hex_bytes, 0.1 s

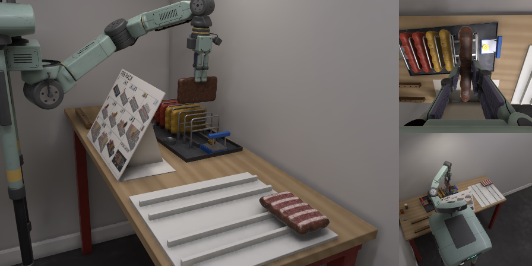R 8 248 1327, -1 100 2, 47 2 -88, 25. Base. Camera 505, 2 34 94, 100 -5 0

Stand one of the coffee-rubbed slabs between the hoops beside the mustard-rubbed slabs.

82C7B088C7F78067DEDB7800800800
